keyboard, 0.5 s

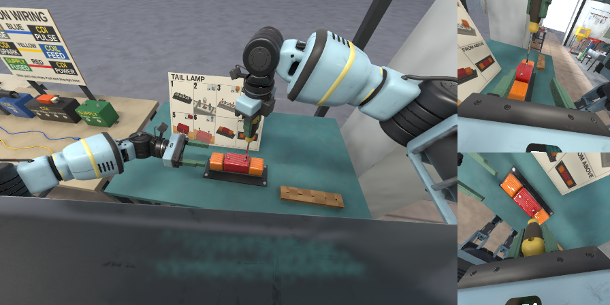R 67 340 354, -1 100 0, 63 0 77, 32. L -86 448 343, 99 16 -7, -7 1 -100, 70. Base. Head 4 52. Camera 596, 0 79 62, 100 0 0

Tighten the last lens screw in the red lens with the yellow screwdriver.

R> w2 i1 q61 x8
